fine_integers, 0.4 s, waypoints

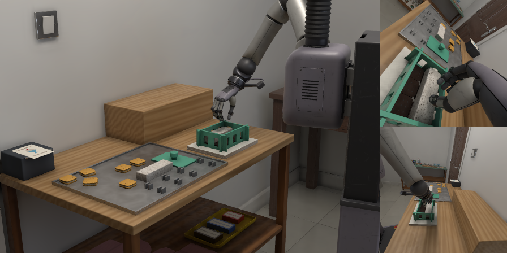R 395 -259 903, 3 7 -100, 54 84 7, 21, tips 13 22 104, 18 56 105, 4 56 105, -10 57 102. Base. Camera -175 1415 1421, 37 -88 -30, -92 -38 -1
39498,-25944,90295,8739,30063,1126,2141,1271,2226,10412,1813,5648,10482,378,5604,10481,-1002,5728,10216,0,0,0

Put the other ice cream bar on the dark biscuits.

41385,-21134,90137,16020,26824,657,2096,1280,2215,10411,1816,5640,10483,375,5623,10488,-1004,5709,10211,1,-4,0
